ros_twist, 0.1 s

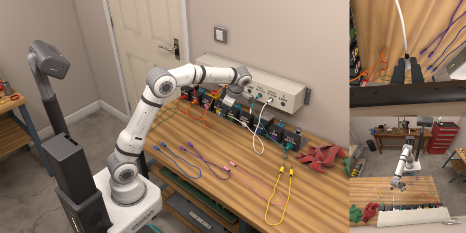R 572 -133 192, -13 35 -93, -94 -34 0, 11. Base. Camera -434 -910 1110, 54 60 -59, 69 -71 -9

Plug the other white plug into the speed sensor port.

twist: {linear: {x: 0.056, y: 0.000, z: 0.027}, angular: {x: -0.03, y: 0.01, z: -1.08}}
gripper: {position: 0.000}
cmd_vel: {linear: {x: 0.000, y: 0.000}, angular: {z: 0.00}}
